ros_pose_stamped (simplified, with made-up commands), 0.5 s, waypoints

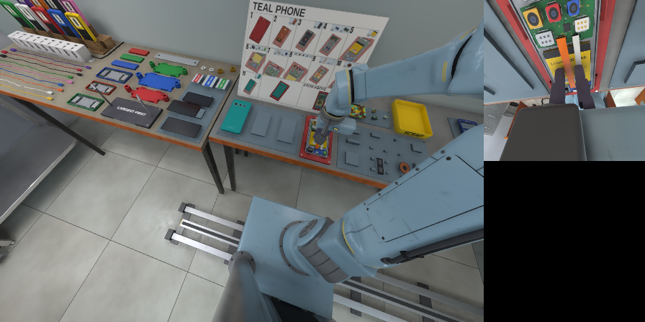R 404 56 853, -1 0 -100, 0 -100 0, 15. Base. Camera 0 204 1310, 44 14 -89, 31 -95 0
pose: {position: {x: 0.4038, y: 0.0564, z: 0.8527}, orientation: {x: 1.000, y: 0.001, z: -0.007, w: 0.001}}
gripper: {position: 0.0146}
base: {forward: 0.0000, left: 0.0000, turn_left: 0.000}

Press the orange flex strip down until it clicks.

pose: {position: {x: 0.4032, y: 0.0484, z: 0.8593}, orientation: {x: 1.000, y: 0.001, z: 0.000, w: -0.002}}
